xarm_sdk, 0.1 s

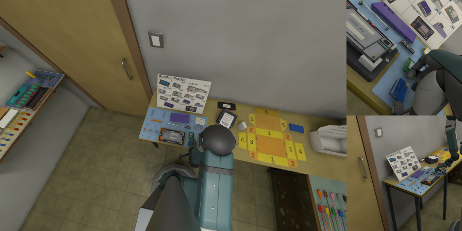R 26 416 5, -2 8 -100, -2 100 8, 31, tips 16 15 107, 16 79 108, 7 43 74. Base. Head 100 66. Camera -71 232 908, -7 40 -91, 98 18 0
arm.set_servo_cartesian([26.1, 416.3, 4.9, 175.2, -1.0, -178.6])
arm.set_gripper_position(273)
arm.move_thumb(15.5, 15.2, 107.1)
arm.move_index(15.8, 78.6, 107.9)
arm.move_middle(6.7, 43.3, 73.9)
base.move(0.0, 0.0, 0.0)
head.move(100.4, 65.9)

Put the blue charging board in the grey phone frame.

arm.set_servo_cartesian([26.2, 416.3, 5.1, 175.1, -0.9, -178.7])
arm.set_gripper_position(228)
arm.move_thumb(16.6, 20.2, 107.1)
arm.move_index(16.8, 73.6, 107.9)
arm.move_middle(6.7, 43.3, 74.0)
base.move(-0.2, 0.0, 0.0)
head.move(100.2, 65.9)
